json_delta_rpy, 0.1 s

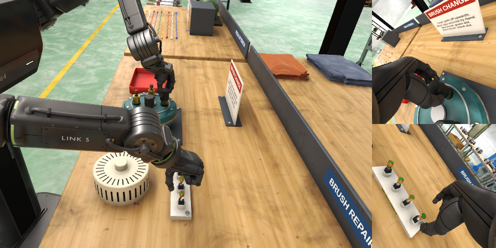R 676 -218 973, 0 0 -100, 81 58 0, 30, tips 13 10 105, 12 69 105, 5 37 62, -9 33 56, -18 33 50. L 543 121 1015, 0 0 -100, -30 -95 0, 26, tips 11 -19 104, 20 -58 105, 4 -58 106, -9 -36 47, -18 -35 43. Base. Camera 731 -655 1435, -12 82 -56, 98 19 7

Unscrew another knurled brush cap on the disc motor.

{"left": {"position": {"x": -0.6, "y": 0.1, "z": -0.3}, "rotation": {"roll": 0.0, "pitch": 0.1, "yaw": -11.0}, "grip": 0.36, "thumb": {"thumb_x": 0.2, "thumb_y": 1.0, "thumb_z": 0.1}, "index": {"index_x": 0.1, "index_y": -2.3, "index_z": 0.1}, "middle": {"middle_x": 0.0, "middle_y": -1.0, "middle_z": 0.1}}}
